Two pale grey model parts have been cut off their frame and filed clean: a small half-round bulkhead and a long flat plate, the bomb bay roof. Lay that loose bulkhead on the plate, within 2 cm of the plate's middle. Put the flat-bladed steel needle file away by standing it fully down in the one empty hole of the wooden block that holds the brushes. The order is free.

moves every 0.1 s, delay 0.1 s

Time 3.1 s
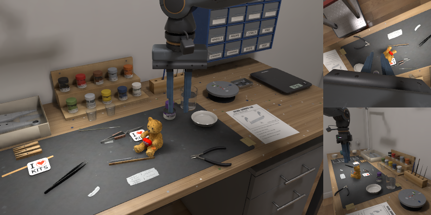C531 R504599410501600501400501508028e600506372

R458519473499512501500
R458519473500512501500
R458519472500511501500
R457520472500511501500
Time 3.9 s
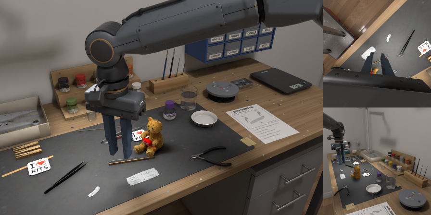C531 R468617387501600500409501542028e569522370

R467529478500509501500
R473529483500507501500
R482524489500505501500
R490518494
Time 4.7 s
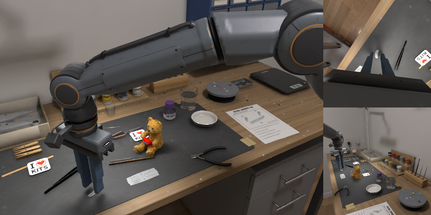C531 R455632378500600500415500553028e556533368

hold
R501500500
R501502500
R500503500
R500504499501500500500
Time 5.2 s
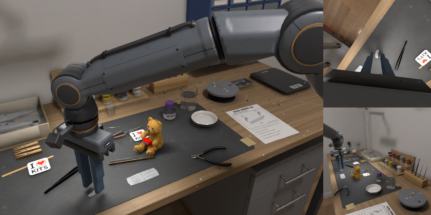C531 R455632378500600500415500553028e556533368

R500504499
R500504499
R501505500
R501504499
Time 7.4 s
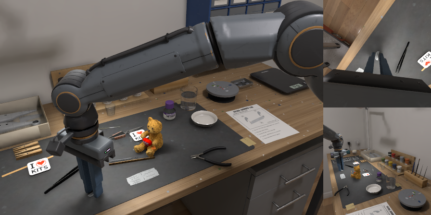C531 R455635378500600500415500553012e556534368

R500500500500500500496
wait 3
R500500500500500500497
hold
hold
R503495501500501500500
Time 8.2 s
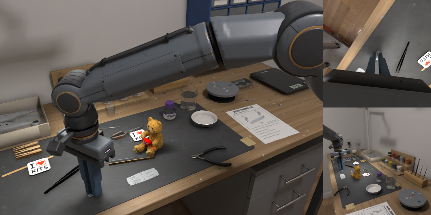C531 R455635378500600500415500553011e556534368

R506490503500502500500
R512482506500505500500
R519478508500508500500
R528477512500512500500
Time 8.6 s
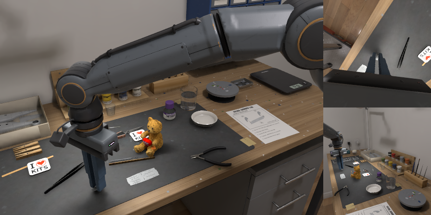C531 R459630380500600500418500557011e559531368

R534483515500516500500
R538494518500520500500
R538505518500521500500
R534513516500519499500
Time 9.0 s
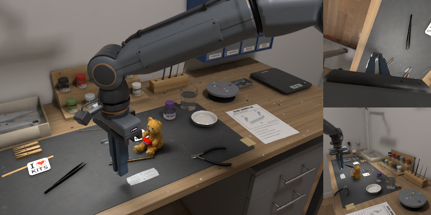C531 R476626387499600500438499579011e574518370

R529516512500516499500
R520515508500510500500
R511509505500505500500
R504505502
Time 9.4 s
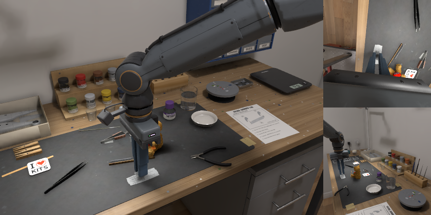C531 R485631391499600500452500588011e579515371

hold
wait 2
R500501500
R500504500
R500506500
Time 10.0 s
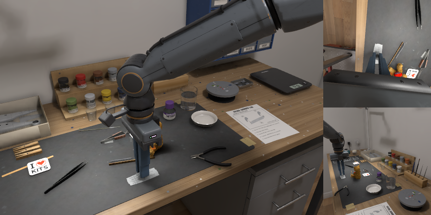C531 R485632391500600500453500588011e578516371

R500506500
R500504500
R500503500500501500510
hold
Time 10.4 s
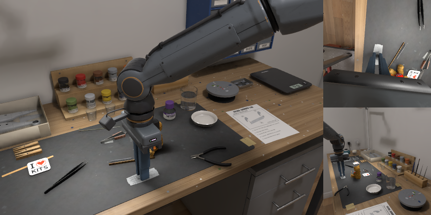C531 R485635391500600500453500588011e577516372

hold
hold
hold
R500500500
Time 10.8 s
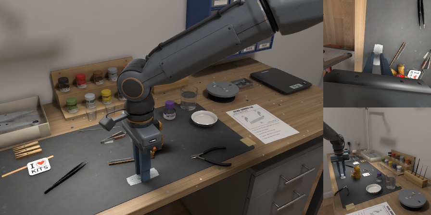C531 R485635391500600500453500588021e577516372

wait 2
R498495501
R496489503500500501500
R490483509499501503500
R483479515498502505500
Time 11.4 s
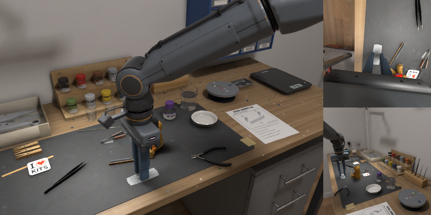C531 R484632392499600500453500588021e578516372

R476480523496504507500
R470484530495505509500
R468490536495505511500
R468495538495505512500
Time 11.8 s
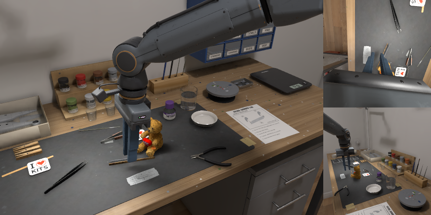C531 R472624403487599494459500591021e576518379

R469499540495506514500
R469501542495507515500
R471500542495507515500
R473502543495506515500
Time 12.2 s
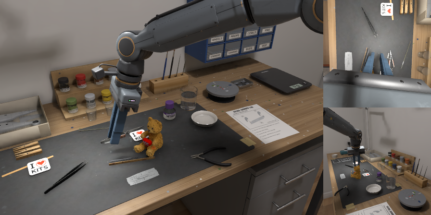C531 R459623421467594489467500595021e573523388

R475503543496506516500
R476505542496507515500
R479509536497506513500
R483512529498504510500
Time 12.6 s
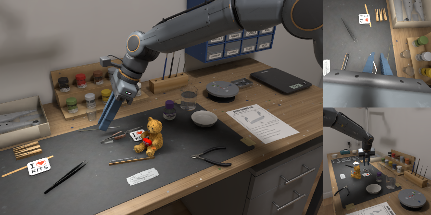C531 R450624437449585487475500597021e571527396

R489511518499503507500
R494509510
R497505504500501502500
hold
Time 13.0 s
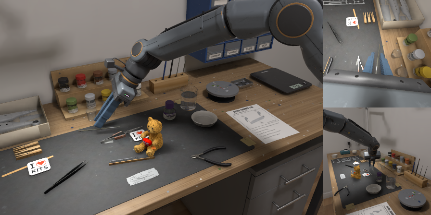C531 R445629446440579488480500598021e569532401

hold
hold
hold
R500501500
R500503500
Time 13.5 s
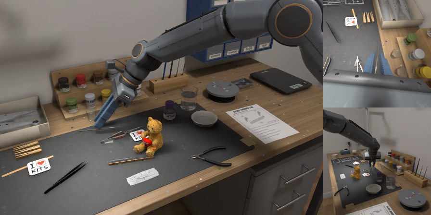C531 R444630446440579488480500598021e569532402

R500505501
R500505501
R500504501
R500504501500501500500
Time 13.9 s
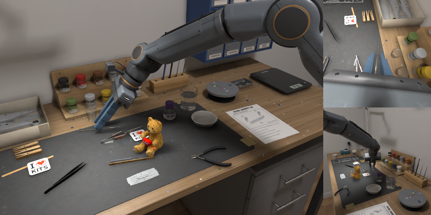C531 R444632447440579488480500598021e568533402

R500504501
R500504500
R500504500
R500505500
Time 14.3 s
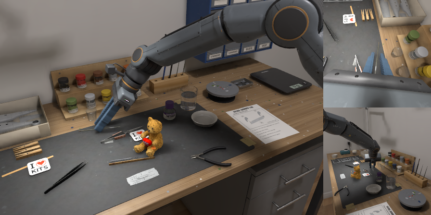C531 R444633447439579488481500598021e568534402

R500500500
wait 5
R500500500500500500479
hold
hold
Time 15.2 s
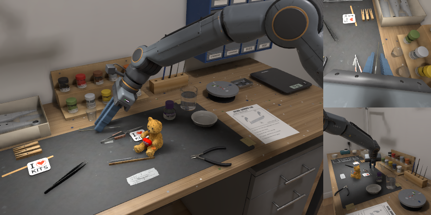C531 R444633447440579488481500598021e568534402

hold
hold
hold
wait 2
R501495501500499499500
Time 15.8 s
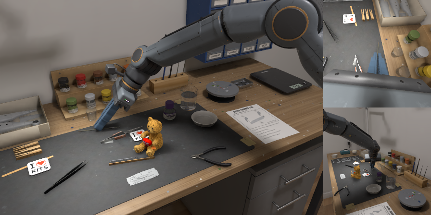C531 R444633447439579488481500598004e568534402

R503488502501497497500
R507478506502494493500
R512471510503490488500
R520467516505485483500
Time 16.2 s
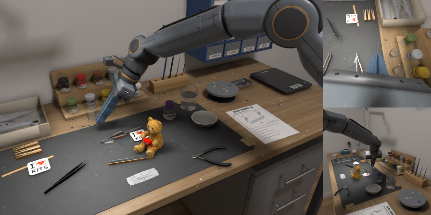C531 R447625449449585485472500596004e568534403

R526468522508482480500
R531471527511480478500
R533475529512478478500
R534477532514478479500
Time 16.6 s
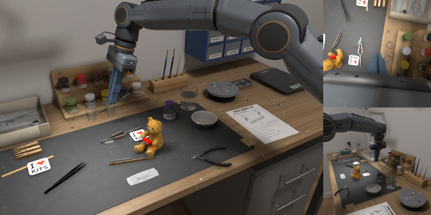C531 R458613458477596487449499586004e563542407

R534480534515478480500
R533482536517478482500
R533484538519477483500
R532484539520477485500
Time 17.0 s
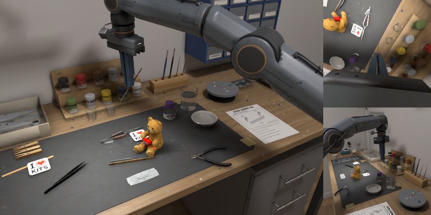C531 R474604475507599511421499561004e555555411

R529487541521477486500
R527489544523477488500
R524492545524477490500
R521497548525478493500
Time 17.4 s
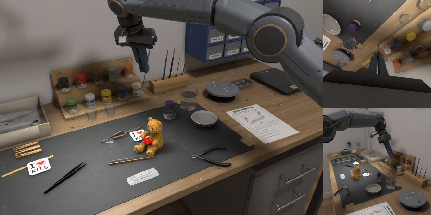C531 R486599494515588546405500532004e564538404

R517502547523479495500
R512507543520482497500
R507511536516486498500
R504512526510491499500
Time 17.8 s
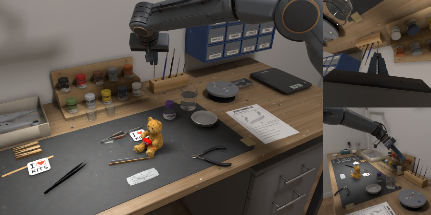C531 R492600511506571570400500509004e572530402

R501509514505495500500
R500505506
hold
hold
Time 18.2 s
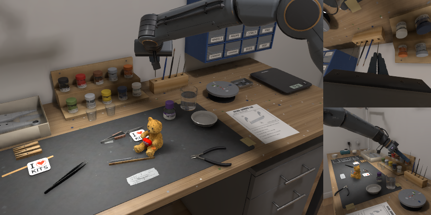C531 R492604516502566575400500503004e574529403

hold
R501503502
R501507503
R501512504
R501515503501500499500
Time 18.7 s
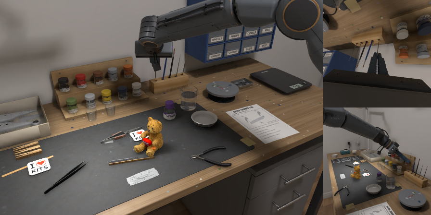C531 R493606517502566575400500503004e573530404

R500517501
R499517500500500499500
R499517500500500498500
R500518500
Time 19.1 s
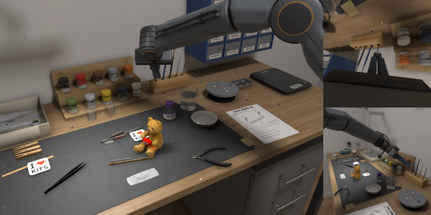C531 R493614518504566575400502503004e571533405

R500514499500500499500
R500509499
R499506499500500499500
R500504500
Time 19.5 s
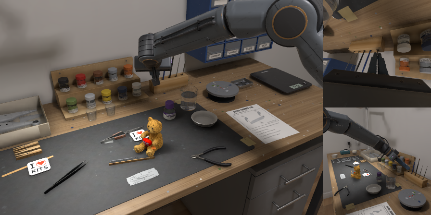C531 R493618517504565576400504503004e569534406

R500503500
hold
hold
R500500500500500500500
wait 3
R500500500500500500512
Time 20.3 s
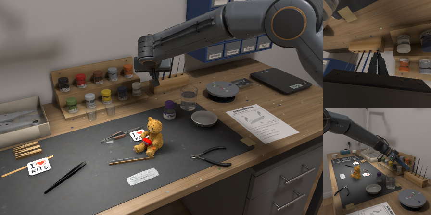C531 R492618517505565576400504503004e569535406

hold
hold
hold
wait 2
R500500499
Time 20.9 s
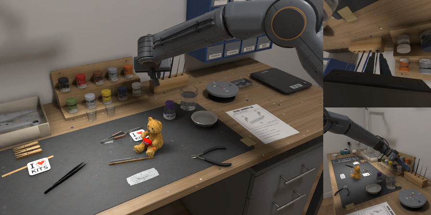C531 R492618517505565576400504503016e569535406

R500499496499500500500
R500496490
R500491483
R499485477
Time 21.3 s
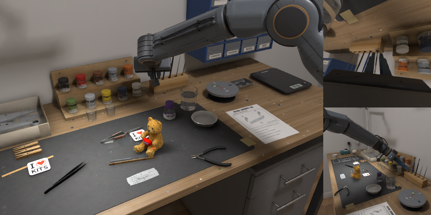C531 R492617513505565575400504503016e570532403

R499480473
R499476471
R498475471
R498475474500500500540
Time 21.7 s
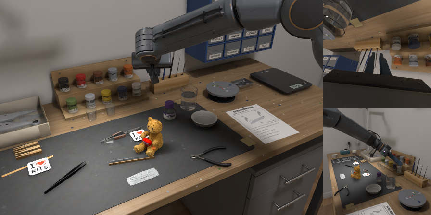C531 R492607501504565576400504503016e574526396

R499476478500500500540
R500480483499500500540
R500487488499500500540
R500492493500500500540
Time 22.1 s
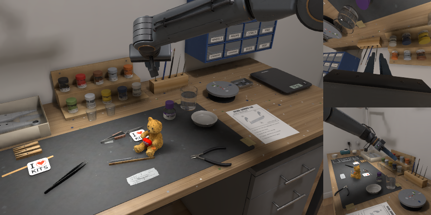C531 R491599493504566575400504502028e577521391

R500496498500500499532
R500499500
hold
hold
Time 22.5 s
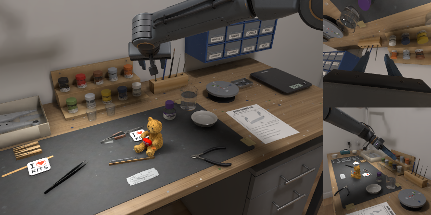C531 R491598493505566575400504502056e577521390

hold
hold
hold
hold
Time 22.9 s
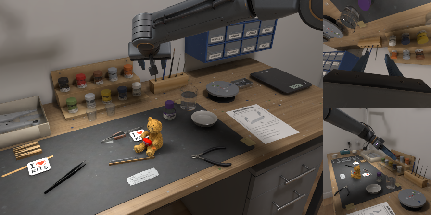C531 R491598493505566575400504502060e577521390

hold
hold
hold
hold
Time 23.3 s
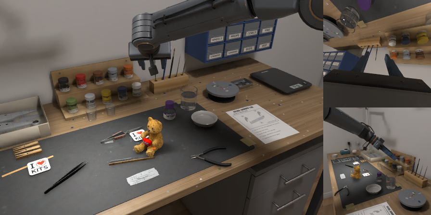C531 R491598493505566575400504502060e577521390

done
